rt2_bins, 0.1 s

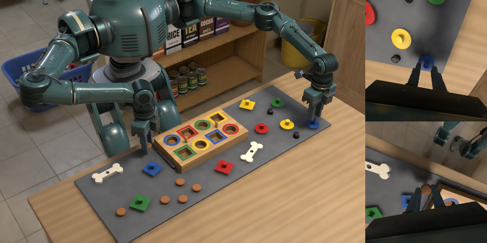R 387 -170 55, 0 0 -100, -58 81 0, 26. L 610 374 59, 0 0 -100, 0 100 0, 27. Base. Camera 1353 -683 1073, -63 43 -65, 57 82 -2

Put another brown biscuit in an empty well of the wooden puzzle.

0 129 137 139 128 128 124 202 128 128 128 128 128 128 194 128 128 128
